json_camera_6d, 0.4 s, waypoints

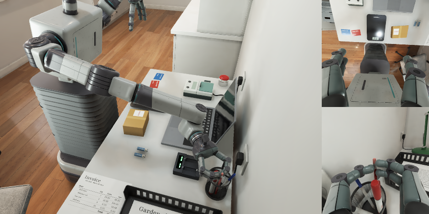R 200 230 712, 36 66 -66, -93 28 -22, 1, tips 0 -11 130, 12 8 131, -12 8 131. L -108 -389 990, 0 77 64, -28 61 -74, 126, tips 0 75 145, 12 -74 147, -12 -74 147. Camera 1545, 0 -77 -64
{"right": {"position": [0.200, 0.230, 0.712], "rotation": [-0.041, -0.695, -0.718, -0.932, 0.285, -0.222], "gripper": 0.001, "thumb": [0.000, -0.011, 0.130], "index": [0.012, 0.008, 0.131], "middle": [-0.012, 0.008, 0.131]}, "left": {"position": [-0.108, -0.389, 0.990], "rotation": [0.961, 0.176, -0.212, -0.275, 0.612, -0.741], "gripper": 0.126, "thumb": [0.000, 0.075, 0.145], "index": [0.012, -0.074, 0.147], "middle": [-0.012, -0.074, 0.147]}}

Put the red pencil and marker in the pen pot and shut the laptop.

{"right": {"position": [0.200, 0.232, 0.713], "rotation": [-0.038, -0.694, -0.719, -0.932, 0.284, -0.224], "gripper": 0.008, "thumb": [0.000, -0.015, 0.130], "index": [0.012, 0.013, 0.131], "middle": [-0.012, 0.013, 0.131]}, "left": {"position": [-0.107, -0.389, 0.990], "rotation": [0.961, 0.177, -0.211, -0.275, 0.612, -0.741], "gripper": 0.126, "thumb": [0.000, 0.075, 0.145], "index": [0.012, -0.074, 0.147], "middle": [-0.012, -0.074, 0.147]}}
